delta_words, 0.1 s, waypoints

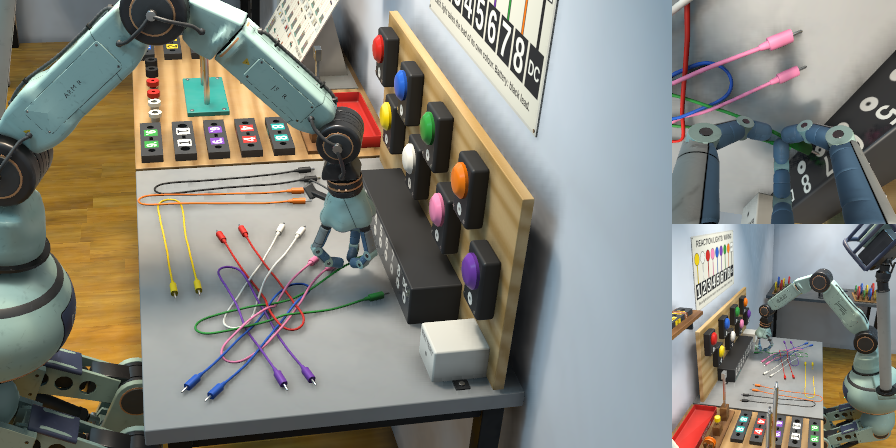R 63 937 1422, 12 99 3, 96 -13 27, 10, tips 0 -23 134, 8 1 136, -8 1 136. Base. Camera 988, 2 52 86, 100 -4 0

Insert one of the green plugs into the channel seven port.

R right 11 down 13 away 6 cw 4 close 10t500500500i488499493m511497493 B500500500
